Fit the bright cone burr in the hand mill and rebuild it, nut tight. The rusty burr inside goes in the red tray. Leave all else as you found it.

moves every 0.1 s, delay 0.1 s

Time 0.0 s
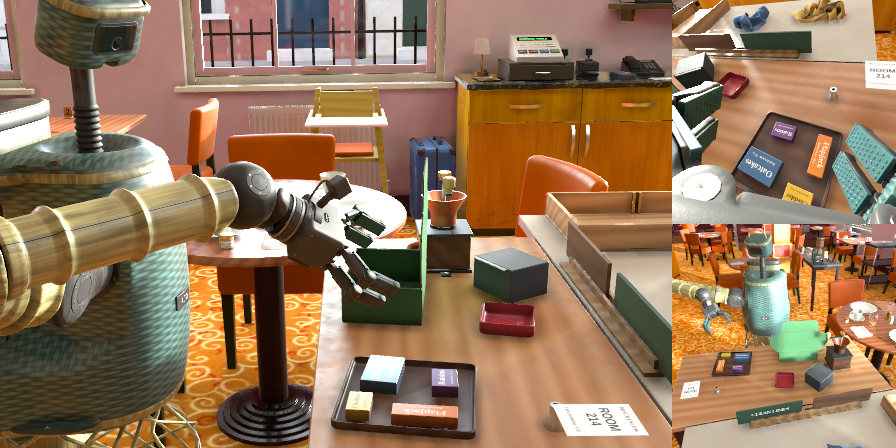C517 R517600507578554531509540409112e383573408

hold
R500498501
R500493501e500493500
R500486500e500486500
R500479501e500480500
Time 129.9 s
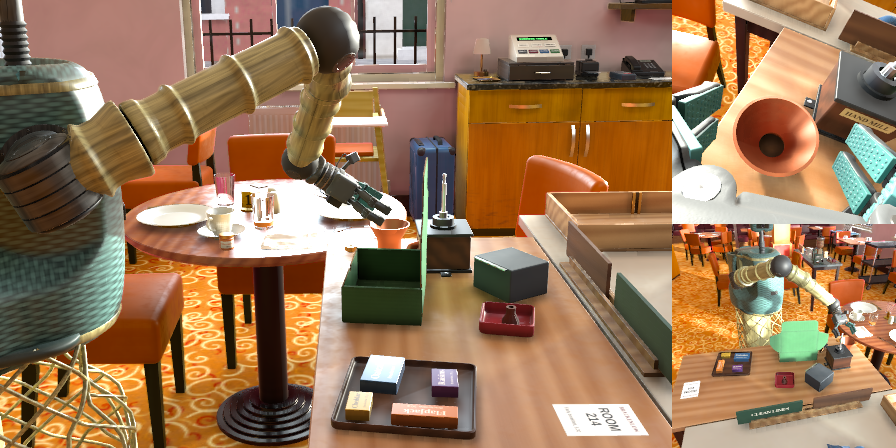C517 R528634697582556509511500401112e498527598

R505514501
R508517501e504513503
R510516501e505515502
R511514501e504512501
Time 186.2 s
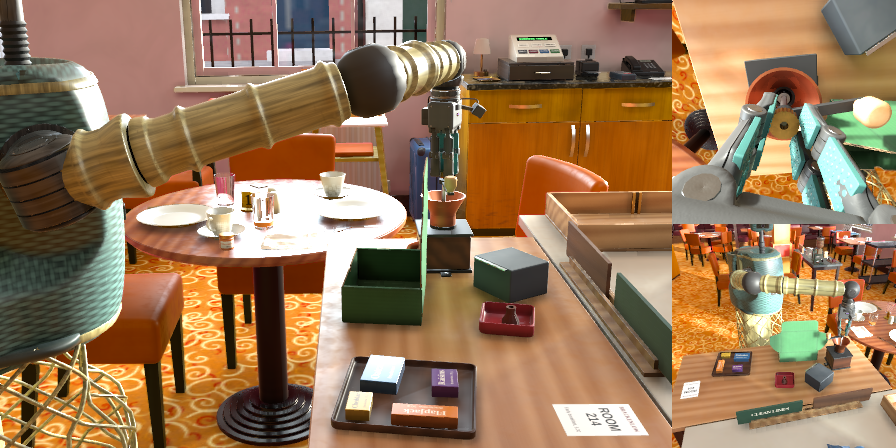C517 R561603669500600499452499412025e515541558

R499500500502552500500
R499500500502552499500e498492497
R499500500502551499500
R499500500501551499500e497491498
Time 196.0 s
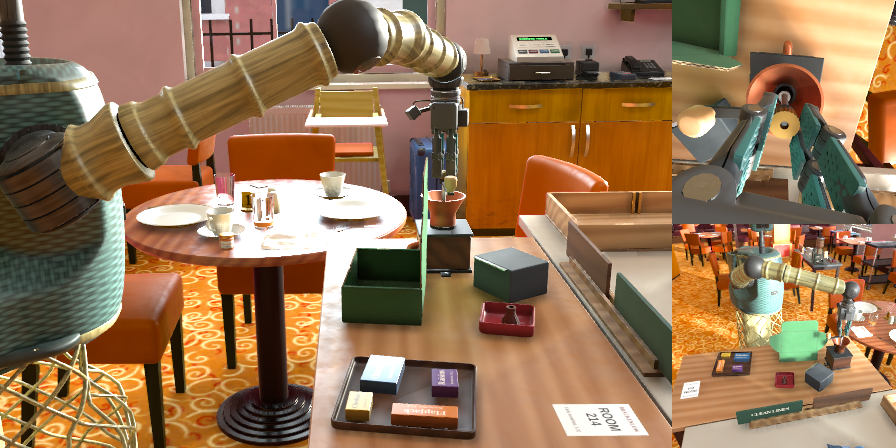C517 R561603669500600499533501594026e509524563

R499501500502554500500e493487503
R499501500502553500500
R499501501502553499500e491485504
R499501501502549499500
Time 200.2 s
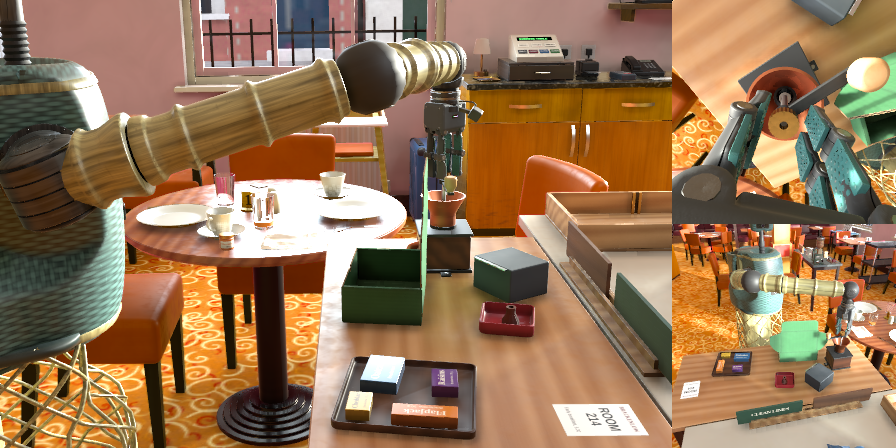C517 R561603669500600500431500427038e515539557

R499500501500449500500e503509499
R500499500500449500500
R500500500499448500500e502509499
R499500500499449499500
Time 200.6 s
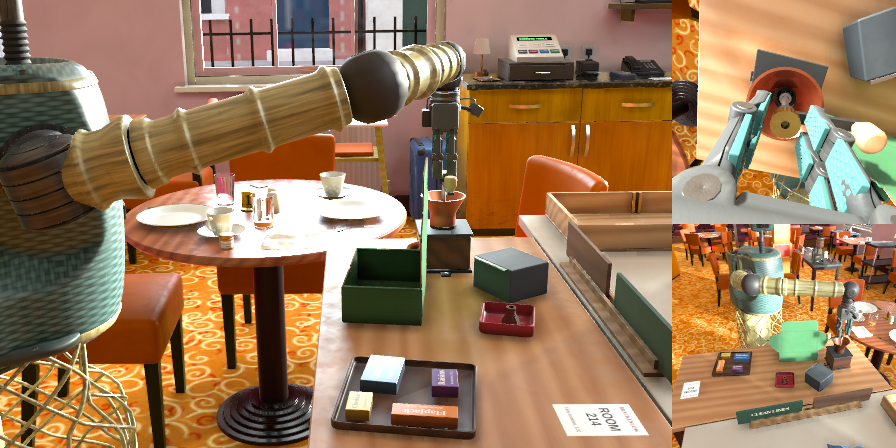C517 R561603669500600500501500400038e516543557

R500500501500451499500e502508499
R500499500500459500500
R500500500499469500500
R500500500500484500500
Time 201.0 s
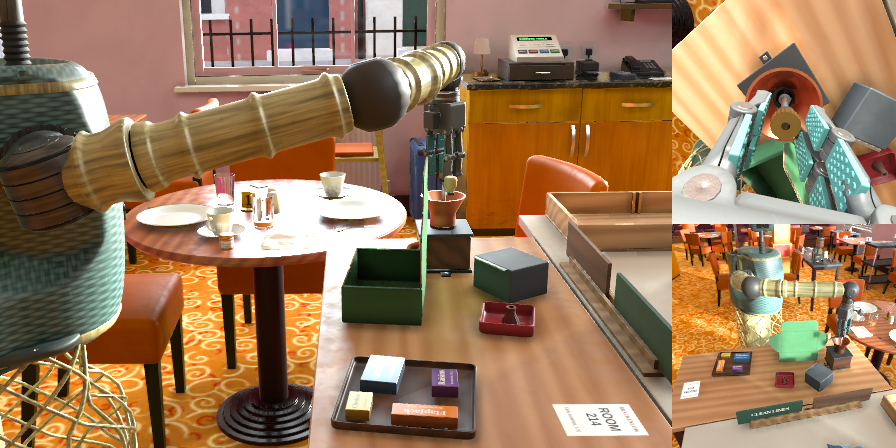C517 R561603669500600500566500425038e517546557

R499500500500495500500
hold
R500500500500500500482
hold
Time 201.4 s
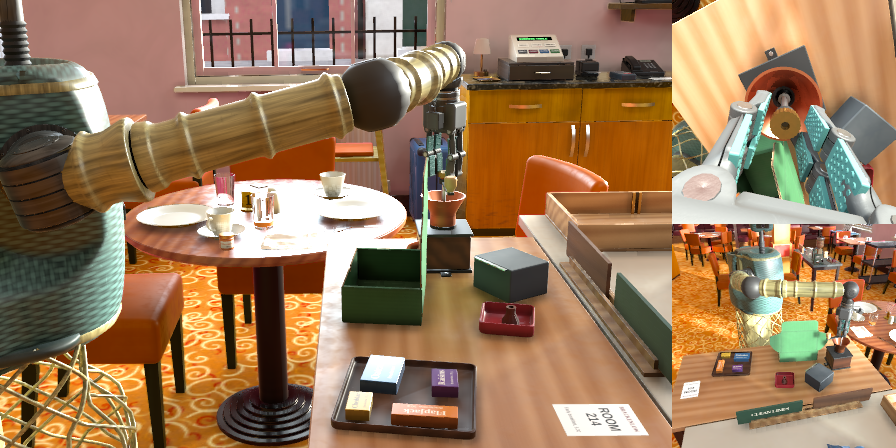C517 R561603669500600500576500435038e517546557

hold
hold
hold
R499499501500500500492
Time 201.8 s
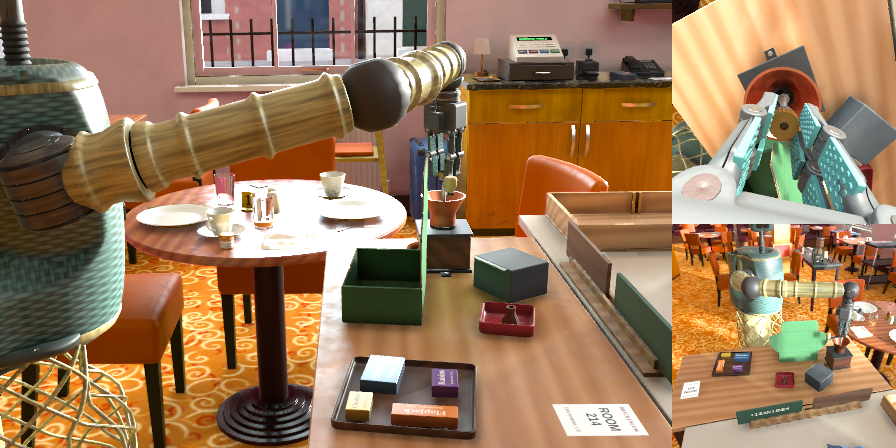C517 R561603669500600500576500435025e517546557

hold
hold
R499499501500512500500e501503501
R499499501500526500500
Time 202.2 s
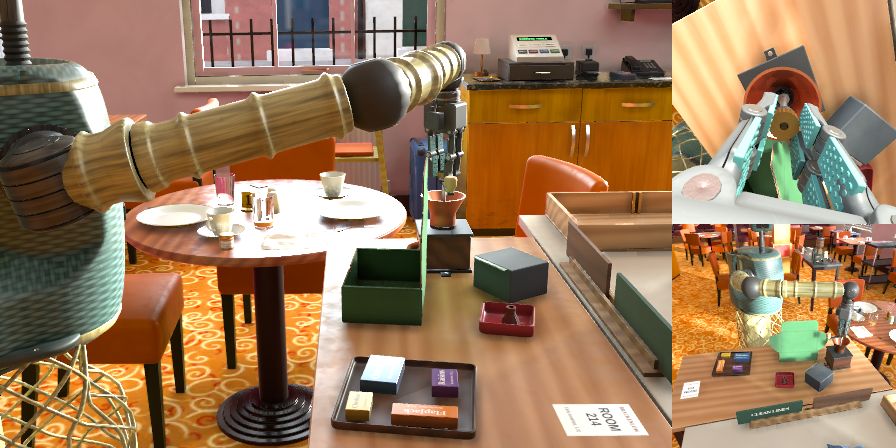C517 R561603669500600500575500434025e517546557

R499499501501539500500
R499500501501547500500e498493499
R499500501501550501500
R499500500501551501500e499496500
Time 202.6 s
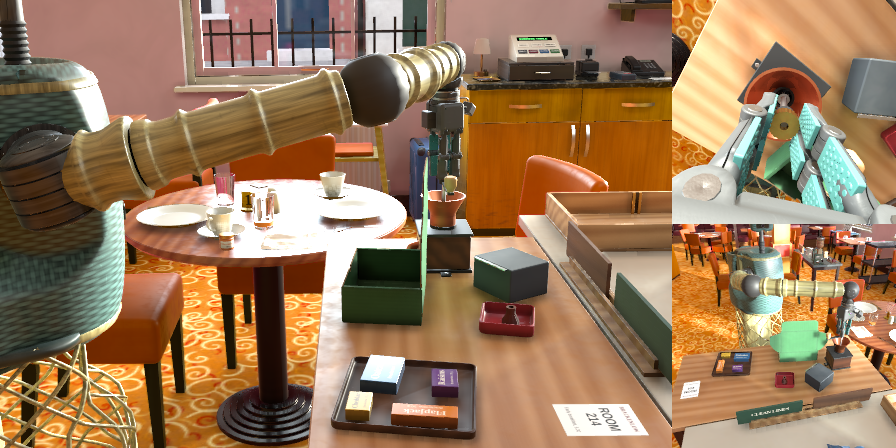C517 R561603669500600499524499403025e516544557

R499500501502552500500
R499500500502551500500e499494499
R499500500502551500500
R499500500502551500500e498493497
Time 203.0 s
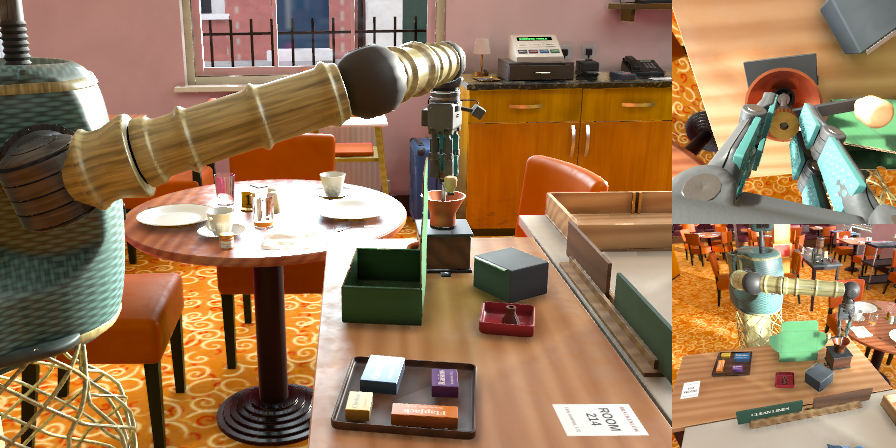C517 R561603669500600499450499413025e515541558

R499500500502552500500
R499500500503551499500e499493497
R499500500502551499500
R499500500499494500500
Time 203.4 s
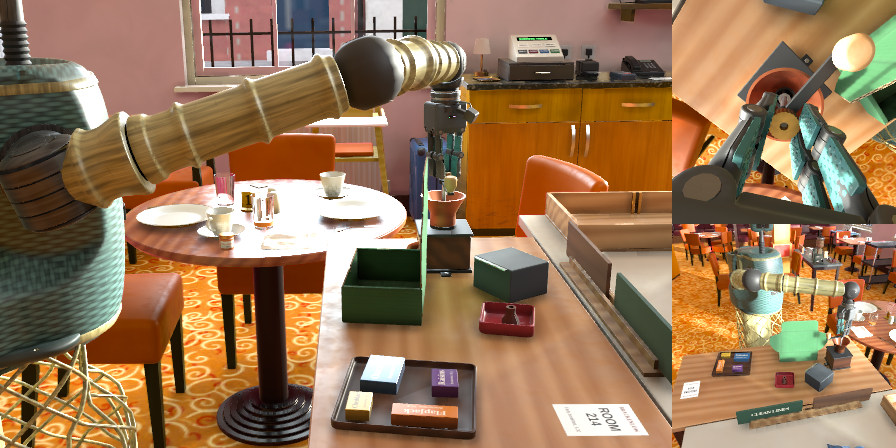C517 R561603669500600499407500464026e514538559

R499499502498474500490
hold
hold
hold
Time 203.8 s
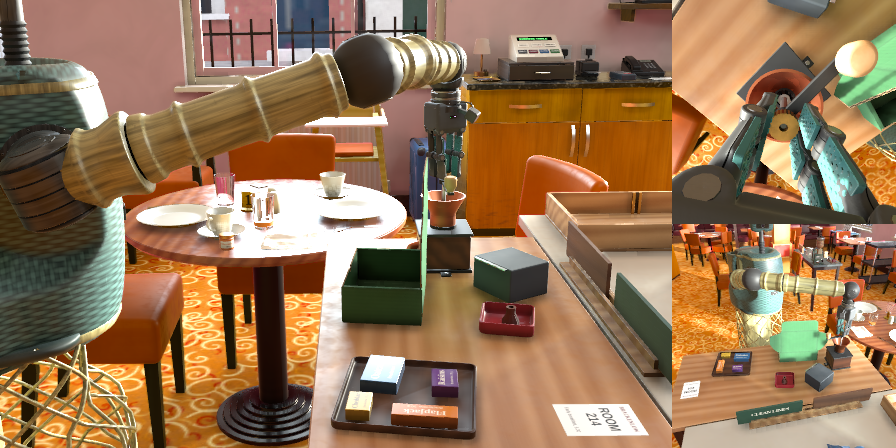C517 R561603668500600499412499452025e514537559

R499499501500508500500e500501499
R499499501500515500500
R499499501500517500500
R499499501500518500500
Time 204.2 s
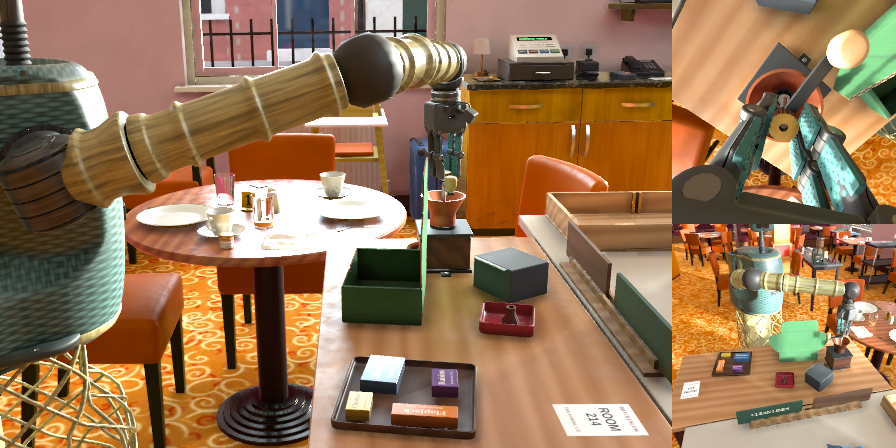C517 R561603668500600499406499466025e514536559

R499499502500518500500e499499501
R499499502500519500500
R499499501500521500500
R500499501501522500500
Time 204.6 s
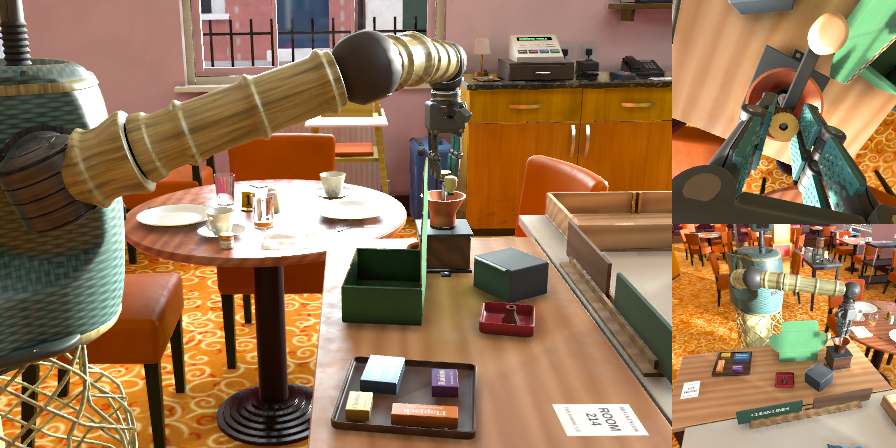C517 R561603669499600498401499488026e513535560

R500499500501515499500
hold
hold
R499499501500506500515
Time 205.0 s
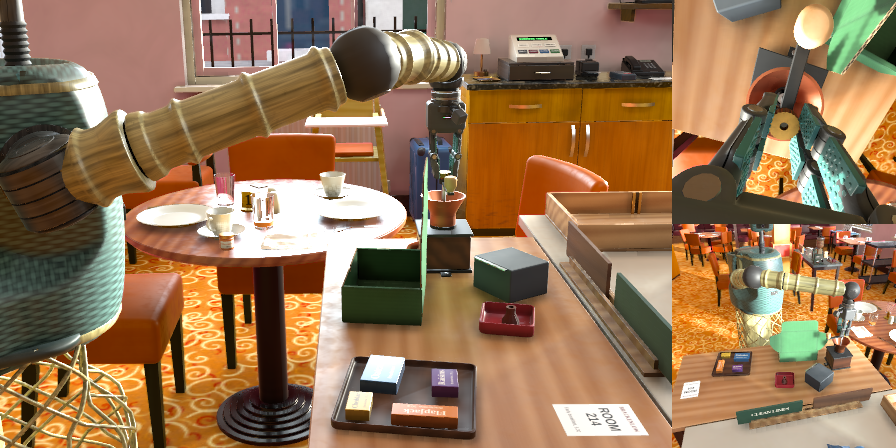C517 R561603669499600499400499501025e513534560

hold
hold
R500500500500503499500
R500499500
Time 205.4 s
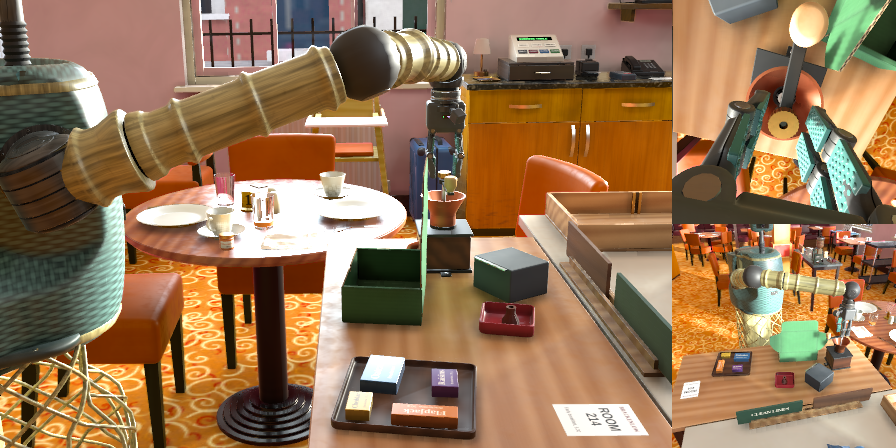C517 R561603669499600499400499505040e513534560

R500495500
R499489500e500499499
R499480499
R498472498500500500540
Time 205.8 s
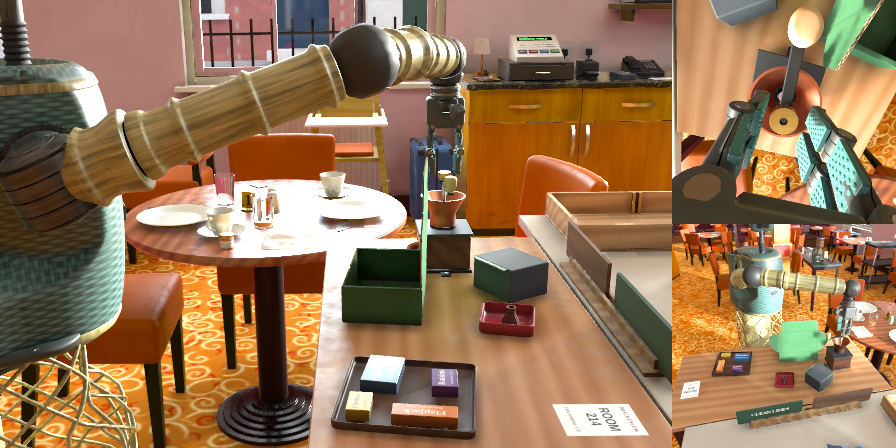C517 R561600669500600498400500506040e513533560

R495467497
R492469495e496486494
R493476495e497491493
R496487496
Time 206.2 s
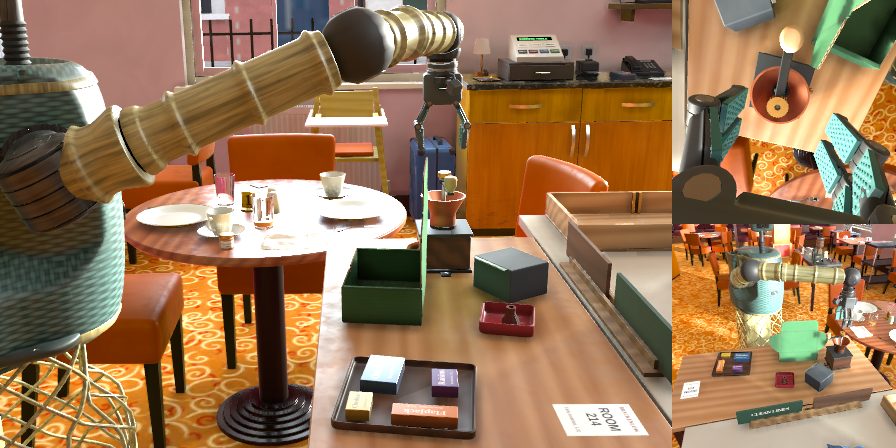C517 R558587667500600499400500506080e511527558

R498494499
hold
hold
hold
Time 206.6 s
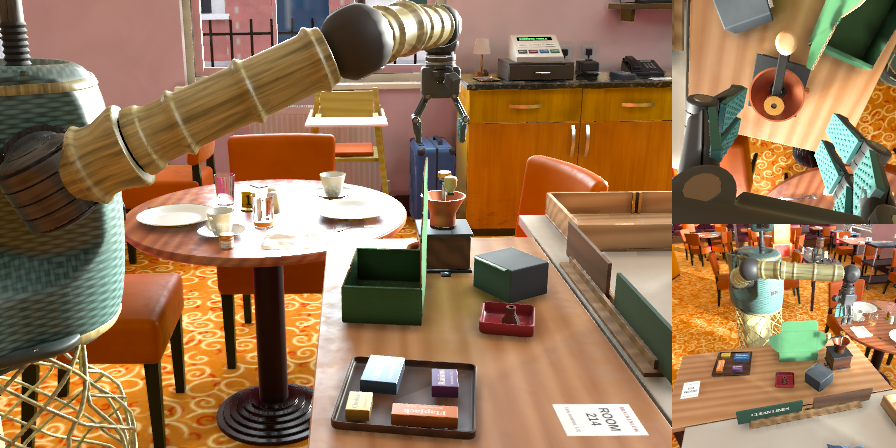C517 R558584667500600498400500506080e510525557

hold
hold
hold
hold
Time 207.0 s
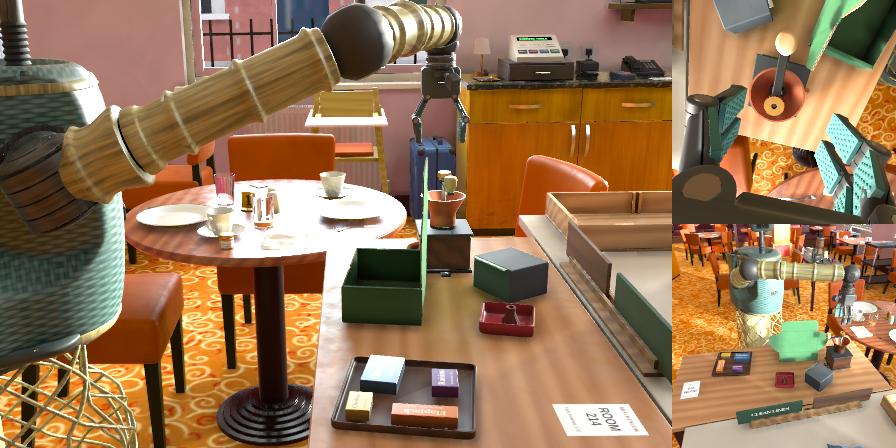C517 R558585667500600498400500506080e510526557

hold
hold
hold
hold
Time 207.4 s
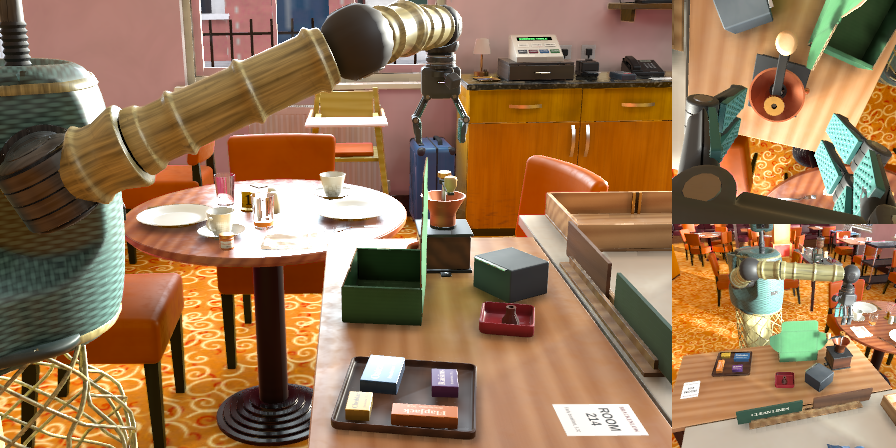C517 R558585667500600498400500506080e510526557

done
